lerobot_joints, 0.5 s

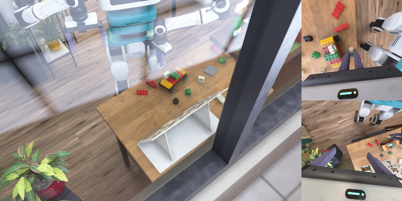R joints 98 51 -66 113 -72 115 -112, 377 -228 372, 0 0 -100, 0 100 0, 128. L joints 83 36 -110 133 -111 77 40, 277 118 89, 1 0 -100, -87 -50 -1, 15. Torso joints 396. Base. Camera 1348 -73 1215, -59 6 -81, 17 98 -5
{"right_j1.pos": 97.9, "right_j2.pos": 50.7, "right_j3.pos": -65.9, "right_j4.pos": 113.3, "right_j5.pos": -72.1, "right_j6.pos": 115.1, "right_j7.pos": -112.2, "right_grip.pos": 100, "left_j1.pos": 82.9, "left_j2.pos": 36.1, "left_j3.pos": -109.5, "left_j4.pos": 133.1, "left_j5.pos": -111.4, "left_j6.pos": 77.0, "left_j7.pos": 40.5, "left_grip.pos": 12, "t1.pos": 396.2, "forward.pos": 0.0, "left.pos": 0.0, "turn_left.pos": 0.0}

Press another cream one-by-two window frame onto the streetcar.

{"right_j1.pos": 97.7, "right_j2.pos": 50.8, "right_j3.pos": -65.9, "right_j4.pos": 113.4, "right_j5.pos": -72.2, "right_j6.pos": 115.1, "right_j7.pos": -112.4, "right_grip.pos": 100, "left_j1.pos": 90.1, "left_j2.pos": 51.8, "left_j3.pos": -106.1, "left_j4.pos": 133.3, "left_j5.pos": -101.1, "left_j6.pos": 78.2, "left_j7.pos": 31.5, "left_grip.pos": 6, "t1.pos": 396.7, "forward.pos": 0.0, "left.pos": -0.1, "turn_left.pos": 0.0}
